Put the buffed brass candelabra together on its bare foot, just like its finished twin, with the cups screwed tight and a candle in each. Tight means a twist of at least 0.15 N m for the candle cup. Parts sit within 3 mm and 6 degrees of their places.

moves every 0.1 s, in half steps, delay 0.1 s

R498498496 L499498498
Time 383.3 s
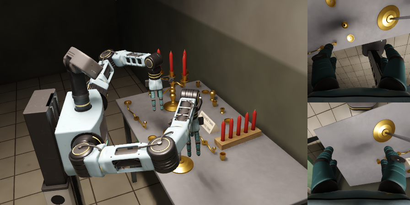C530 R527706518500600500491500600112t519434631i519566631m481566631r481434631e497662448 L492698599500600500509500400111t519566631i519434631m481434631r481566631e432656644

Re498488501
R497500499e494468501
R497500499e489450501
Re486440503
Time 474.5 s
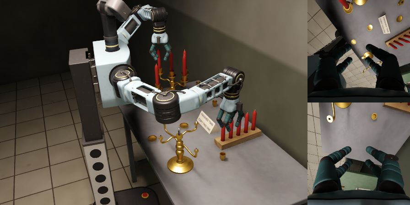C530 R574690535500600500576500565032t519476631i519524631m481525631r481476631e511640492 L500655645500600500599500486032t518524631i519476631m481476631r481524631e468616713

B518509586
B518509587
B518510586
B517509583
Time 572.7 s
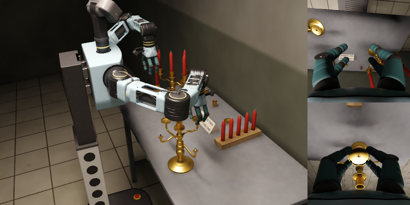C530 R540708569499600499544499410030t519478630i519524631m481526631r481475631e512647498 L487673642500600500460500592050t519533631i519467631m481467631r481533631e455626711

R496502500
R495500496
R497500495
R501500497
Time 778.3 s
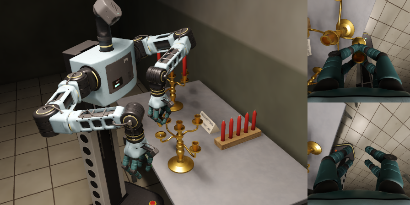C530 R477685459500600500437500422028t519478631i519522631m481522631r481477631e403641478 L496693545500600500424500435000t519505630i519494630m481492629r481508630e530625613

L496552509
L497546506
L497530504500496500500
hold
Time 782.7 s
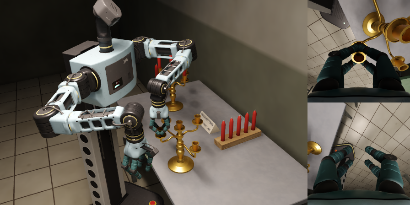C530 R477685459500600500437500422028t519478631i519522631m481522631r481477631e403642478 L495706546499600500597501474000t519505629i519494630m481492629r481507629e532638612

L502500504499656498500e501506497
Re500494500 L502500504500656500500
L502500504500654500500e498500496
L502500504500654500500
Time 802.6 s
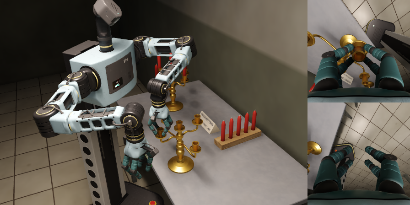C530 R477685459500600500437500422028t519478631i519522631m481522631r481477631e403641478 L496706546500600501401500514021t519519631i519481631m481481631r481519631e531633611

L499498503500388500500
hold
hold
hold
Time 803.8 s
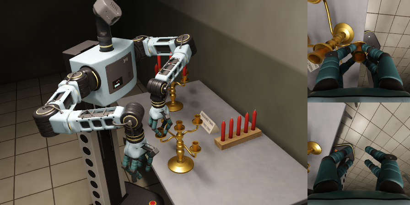C530 R477685459500600500437500422028t519478631i519522631m481522631r481477631e403641478 L495706546500600501408500461007t519512631i519488631m481487631r481512631e531631611

L500500504500560500500t500494500i500505500m500504500r500499500
L500500504500598500500t500494499i500501500m500504500r500500499
L500500504500628500500t500496499i500502499m500500501r500498499e503512501
L500500504500642500500t499491495i500514493m500511494r500484493
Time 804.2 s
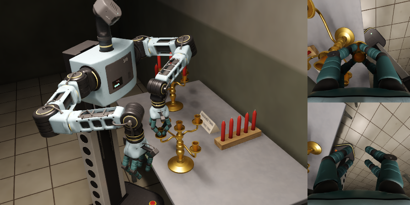C530 R477685459500600500437500422028t519478631i519522631m481522631r481477631e403641478 L496706545500600501400500500001t520507631i519490631m481490631r481512631e531633611

L498498505500648500500t499484491i500526486m500523487r500473486
L499498507501650502500t499480487i500532479m500530479r500467478e504512503
L501496506501652502500m500528481r500470479
L500496504501652502500r500471480
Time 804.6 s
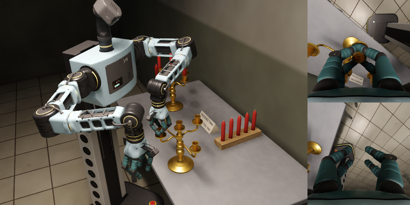C530 R477685459500600500437500422028t519478631i519522631m481522631r481477631e403641478 L495706546500600501429500570000t520501628i519495630m481495629r481506630e532635611

L500496504500652500500t498485491e500506500
L500496504498652501500
L500496504500652500500
L503496505500652500500e500504500
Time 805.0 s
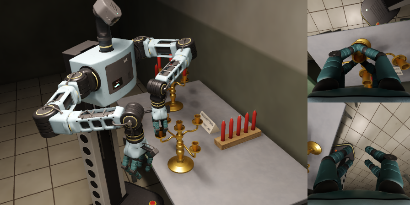C530 R476685459500600500437500422028t519478631i519522631m481522631r481477631e403641478 L495706546500600500500500600000t520500627i519494630m481495629r481506630e532636612

L502496504500652500500
L502496504500652500500
L502496504500652500500
L502496504500652500500e503508501
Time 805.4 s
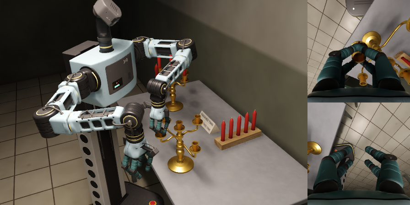C530 R476685459500600500437500422028t519478631i519522631m481522631r481477631e403642478 L495706546500600500572500570000t520500627i519494631m481495629r481506630e532637612

L502496504500652500500
L502496504500652500500i500531478
L502496504500652500500e499502498
L502496504500644500500r500471480
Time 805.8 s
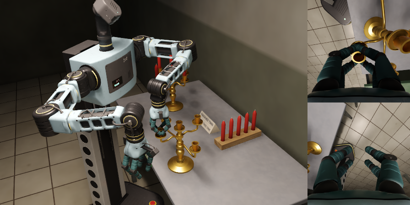C530 R477685459500600500437500422028t519478631i519522631m481522631r481477631e403640478 L495706546500600500600500498000t520499627i519493631m481495629r481506630e533639612

L502496504500608500500
hold
Li500533477
hold
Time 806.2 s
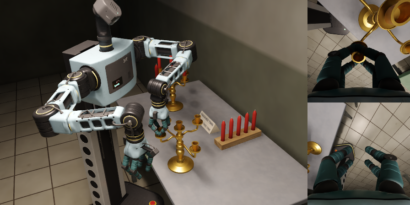C530 R477685459500600500437500422028t519478631i519522631m481522631r481477631e403641478 L495706546499600500589501454000t521498626i519491632m481496628r481506630e532639612

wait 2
Lt498488493m500525483
Lt498496497i500525485m500516490r500480488
Lt498511502i500505495m500498499r500499497
Lt498522505i500490499m500484503r500514501
L505496504499502498500t498525505i500485500m500481503r500515501
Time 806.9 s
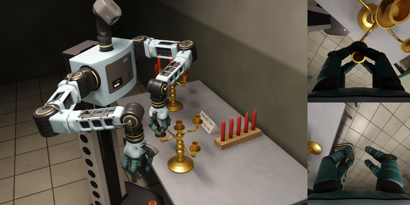C530 R476685459500600500437500422028t519478631i519522631m481522631r481477631e403641478 L495706546499600500588501453000t521502627i519491630m481494628r481509630e532639612

Lt499522504i500485501m500481503r500514502
Lt499507501i500492501m500489501r500507501
Lt499500500i500498500m500497500r500502500
Li500501500m500502500
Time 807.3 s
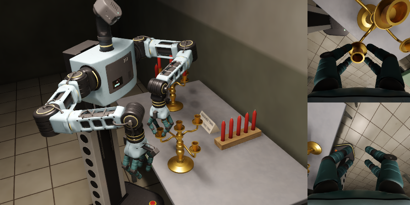C530 R477685459500600500437500422028t519478631i519522631m481522631r481477631e403641478 L496706546500600500588500452032t519525632i519477631m481475632r481522631e533639612

Lt500498500
hold
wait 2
L496498502t500494500i500505500m500506500r500495500
L494498501
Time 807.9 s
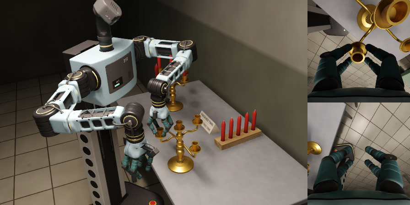C530 R477685459500600500437500422028t519478631i519522631m481522631r481477631e403641478 L496706546500600500588500452028t518522632i519478631m481478631r481522631e533639612

Lt500494500i500505500m500506500
L495500503t500494500i500505500m500506500r500495500
Lt500494500i500505500m500506500r500495500
Lt500494499i500505500m500506499r500495500
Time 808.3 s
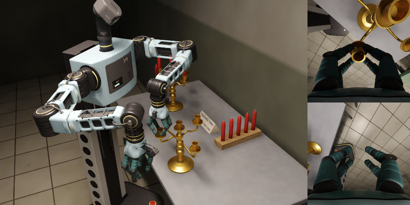C530 R477685459500600500437500422028t519478631i519522631m481522631r481477631e403641478 L495706546500600500588500452013t518514632i519484631m481486631r481516631e532639612

Lt500498499i500505500m500506499r500495500
Li500505500m500506500r500495500
L497498504500502500500i500505500r500495500
L497498506500504500500i500501500m500505500r500501500
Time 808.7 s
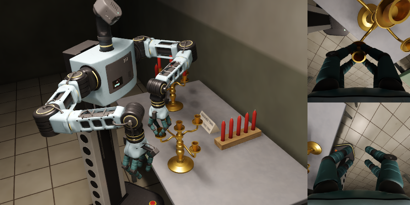C530 R477685459500600500437500422028t519478631i519522631m481522631r481477631e403641478 L495706546500600500588500452006t518512631i519489631m481491632r481511631e532639612

L498498508500506500500t500494498i500508496m500508496r500492496
L498498508500508500500t500488495i500517491m500516491r500483491
L497498511500508500500t500486493i500519489m500519488r500479489
L497498511500508500500t500490495i500515492m500515491r500482491
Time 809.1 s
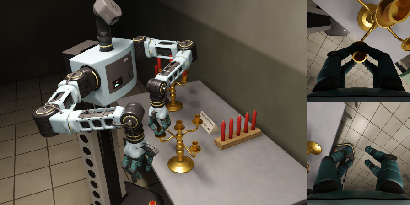C530 R477685459500600500437500422028t519478631i519522631m481522631r481477631e403641478 L495706546500600500586500450000t519508630i519493630m481495630r481510630e533639612

L496496514500508500500t499490495i500516491m500516490r500481490
L496496514500508500500t499489495i500518490m500518489r500479489
Lt499488494i500519489m500519488r500478488
hold
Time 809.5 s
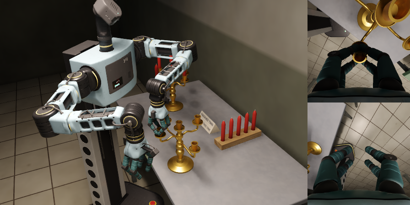C530 R476685459500600500437500422028t519478631i519522631m481522631r481477631e403641478 L494706547500600500584500446000t519507629i519494629m481496629r481508630e533639613

hold
hold
L502496504500498500500t499491495i500516491m500516490r500482490
L503496501500494500500t499500499i500504497m500503497r500494496
L504496498500492500500t499511502i500490501m500488501r500509501
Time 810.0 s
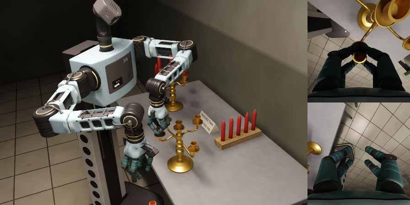C530 R477685459500600500437500422028t519478631i519522631m481522631r481477631e403641478 L494706547500600500584500445000t519507629i519494629m481496629r481508630e533639613

L504496498500492500500t499515502i500485501m500483501r500514501
L504496498t499515502i500484502m500482502r500515502
L502498499500496500500t500507501r500509501
Li500496500m500496500r500503500
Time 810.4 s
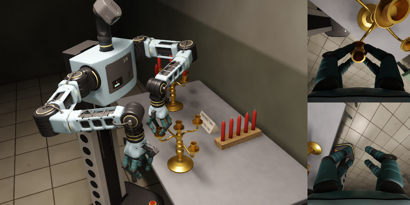C530 R477685459500600500437500422028t519478631i519522631m481522631r481477631e403641478 L495706547500600500586500448027t518522631i519479631m481479631r481521631e533639612

Lt500499500i500501500
Li500501500m500501500
Li500501500m500501500
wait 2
L497500506t500495500i500505500m500505500r500495500
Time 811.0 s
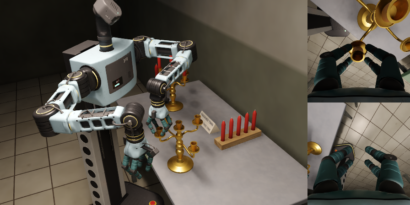C530 R477685459500600500437500422028t519478631i519522631m481522631r481477631e403641478 L495706547500600501586501449028t518522631i519478631m481478631r481522631e533639612

L495500507
Lt500495500m500505500r500495500
Lt500495500i500505500m500505500r500495500
Lt500495500i500505500m500505500r500495500
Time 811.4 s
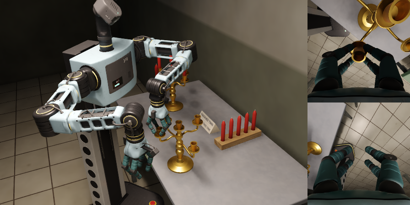C530 R477685459500600500437500422028t519478631i519522631m481522631r481477631e403641478 L494706547500600501586500449017t518516631i519483631m481483631r481516631e533639612

Lt500495500m500505500r500495500
Lt500495500i500505500m500505500r500495500
Lt500495500i500505500m500505500r500495500
L498498505499502498500t500494500i500505500m500505500r500495500
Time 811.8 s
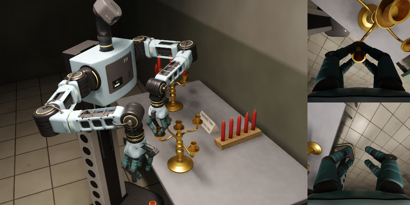C530 R477685459500600500437500422028t519478631i519522631m481522631r481477631e403641478 L494706547500600501586501449006t518511632i519488631m481489631r481511631e533639612

L498498508499506498500t500494499i500505500m500505500r500499500
L496498509500508500500i500499500m500505500r500501500
L495498512500508500500t500497499i500502499m500502499r500497499
L495500512500508500500t500492496i500510495m500510495r500488495
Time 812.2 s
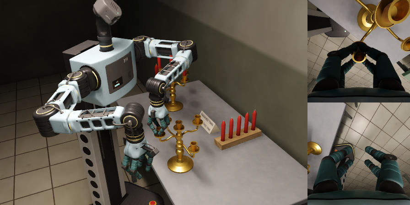C530 R477685459500600500437500422028t519478631i519522631m481522631r481477631e403641478 L494706548500600500584500446002t519508632i519490631m481491632r481512632e533639612

L496500514500508500500t500486493i500519491m500518490r500479490
L496498514500510500500t500483491i500523488m500523487r500473486
L494498515500510500500i500521488
L497498515500510500500
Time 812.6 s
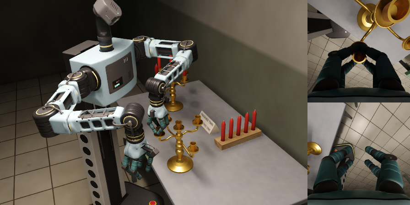C530 R476685459500600500437500422028t519478631i519522631m481522631r481477631e403641478 L493706548500600500582500442000t520505630i519494630m481495630r481508631e533639613

L499498514500508500500r500477487
L499498514500508500500
L501498513500508500500
Le502494504
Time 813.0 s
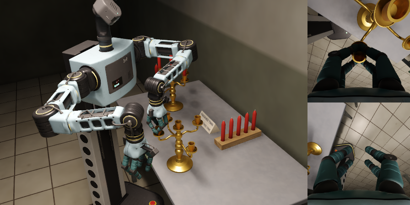C530 R476685459500600500437500422028t519478631i519522631m481522631r481477631e403641478 L493706550500600500579500439000t520505630i519494630m481495630r481507631e534639614

hold
hold
hold
hold
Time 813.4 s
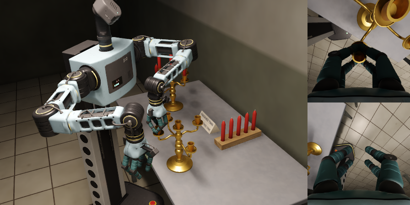C530 R476685459500600500437500422028t519478631i519522631m481522631r481477631e403640478 L492706550500600500578500437000t520505630i519494630m481495630r481507631e534638614

L504498503500496500500t499488494i500518490m500517490r500481489
L505498502500494500500t499500497i500505496m500504496r500494495
L506498499500492500500t499512500i500490500m500489500r500509499
L506498499500492500500t499517501i500485501m500484501r500515501
Lt499517502i500484502m500483502r500516502
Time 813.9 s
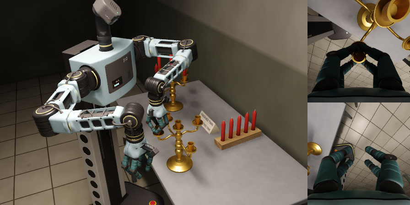C530 R477685459500600500437500422028t519478631i519522631m481522631r481477631e403640478 L493706550500600500580500440012t519515630i519486630m481487630r481513630e534638614

Lt499508501m500486501
L498498501t500502500i500496500m500494500r500504500
L498498501499498498500t500499500m500499500
Li500501500m500503500r500499500
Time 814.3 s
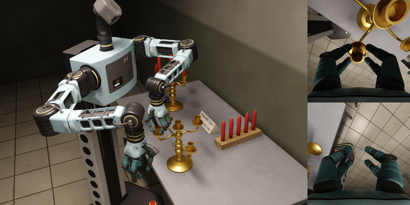C530 R477685459500600500437500422028t519478631i519522631m481522631r481477631e403640478 L493706549500600500581500441029t519523631i519477631m481475631r481523631e533638614

hold
L499500503500500500500
hold
Lt500495500i500505500m500505500r500495500
L496498505
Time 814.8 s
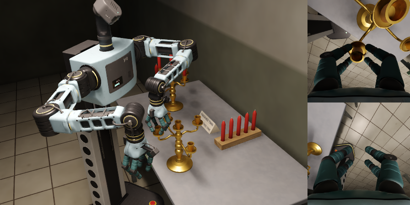C530 R477685459500600500437500422028t519478631i519522631m481522631r481477631e403640478 L493706549500600500581500441026t519521631i519479631m481479631r481521631e533638613

L493498508t500495500i500505500m500505500r500495500
Lt500495500i500505500m500505500r500495500
Lt500495500i500505500m500505500r500495500
Lt500495500i500505500m500505500r500495500
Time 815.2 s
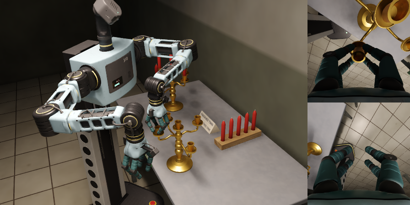C530 R477685459500600500437500422028t519478631i519522631m481522631r481477631e403640478 L493706550500600500581500441013t519514631i519485631m481485631r481515631e533638613

Lt500495500i500505500m500505500r500495500
Lt500495500i500505500m500505500r500495500
Lt500495500i500505500m500505500r500494500
L498500505500502500500t500494500i500505500m500505500r500500499
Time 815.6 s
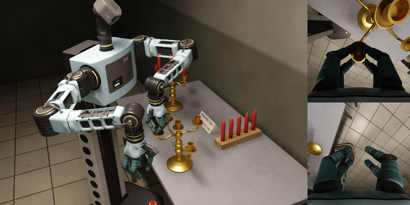C530 R477685459500600500437500422028t519478631i519522631m481522631r481477631e403640478 L493706550500600500581500441003t519509632i519490631m481489631r481511632e533638613

L497500506500504500500i500499500m500506500
L496500509500508500500t500496498i500505498m500505498r500493498
L496500509500508500500t500491495i500514494m500514493r500483494
L497500511500508500500t499486491i500522488m500521487r500475488
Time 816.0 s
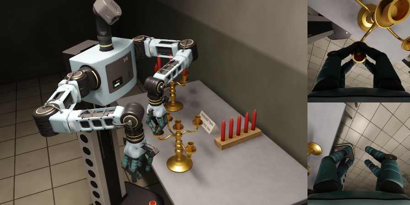C530 R477685459500600500437500422028t519478631i519522631m481522631r481477631e403640478 L492706550500600500579500439000t519506631i519492631m481492631r481511632e534638614

L496498514500508500500t499485491i500522487m500523486r500474485
L496498514500510500500t499485492i500522487
L497496515500510500500r500476487
L499496514500508500500
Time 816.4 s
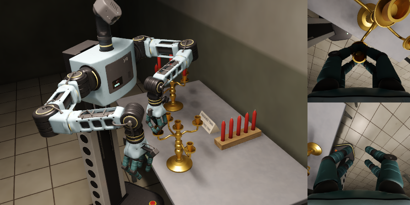C530 R476685459500600500437500422028t519478631i519522631m481522631r481477631e403640478 L492706551500600501576500435000t520505630i519494630m481497629r481503629e534638614

L501496513500508500500m500518489r500481489
L500496512500508500500
L500498512500508500500
L500498512498508501500
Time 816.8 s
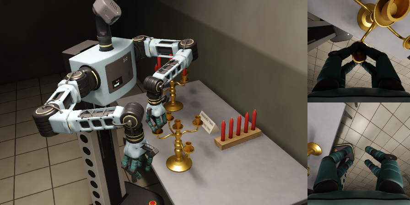C530 R476685459500600500437500422028t519478631i519522631m481522631r481477631e403640478 L491706553500600501573501432000t520505630i519494630m481497629r481503629e534638615

L500498512498508501500
hold
hold
hold
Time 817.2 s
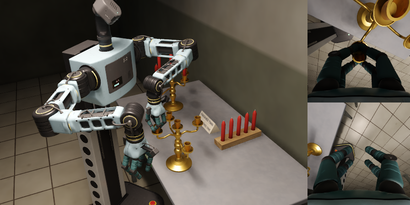C530 R476685459500600500437500422028t519478631i519522631m481522631r481477631e403640478 L491706554500600500571501429000t520505630i519493630m481497629r481503629e535638616

hold
L504496503499498498500t499488494i500519489m500515491r500484490
L504496500499494498500t499498498i500507496m500503497r500496497
L505496497499492498500t499512500i500492500m500488501r500512501
L504498495500490500500t499517501i500486501m500482502r500519502
L505498497t499517501i500484501m500481502r500521502
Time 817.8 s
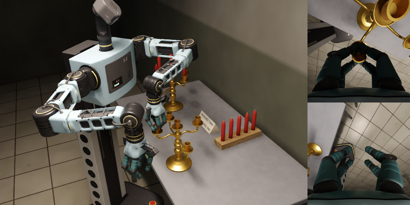C530 R476685459500600500437500422028t519478631i519522631m481522631r481477631e403640478 L491706553500600500572500431005t520511630i519489630m481492629r481506629e534638615

Li500488501m500484502r500517502
Lt499502500i500495500m500494500r500506500
L498498501i500500499m500500501r500499500
Li500502500m500502500r500498500
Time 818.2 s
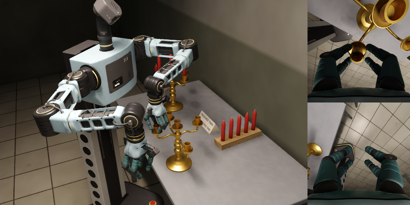C530 R477685459500600500437500422028t519478631i519522631m481522631r481477631e403640478 L492706553500600501574501433030t519523631i519476631m481475631r481524631e534638615

Lm500502500r500498500
hold
hold
L497500506t500496500i500505500m500505500r500495500
L493500508
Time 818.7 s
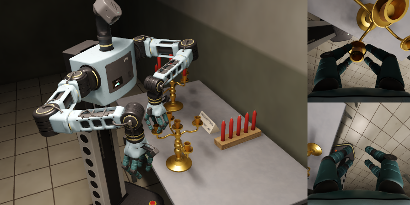C530 R477685459500600500437500422028t519478631i519522631m481522631r481477631e403640478 L492706552500600501574501433026t518521631i519479631m481478631r481521631e534638615

Lt500496500i500505500m500505500r500495500
L495498507t500496500i500505500m500505500r500495500
Lt500496500i500505500m500505500r500495500
Lt500496500i500505500m500505500r500495500
